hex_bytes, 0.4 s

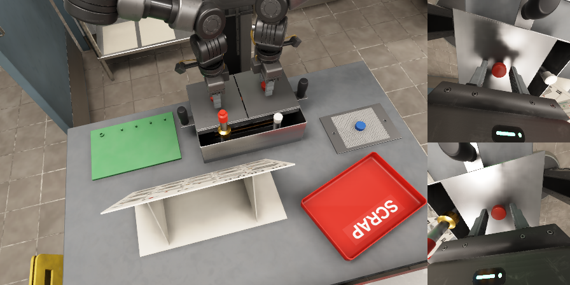R -61 739 592, 0 100 0, -22 0 98, 48. L 95 738 628, 0 100 0, 22 0 -98, 47. Base. Camera 865, -8 86 50, 100 9 0

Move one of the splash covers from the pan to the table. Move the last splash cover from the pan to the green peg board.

8027FF801800800800FF28038037FD800800800FFF800800800
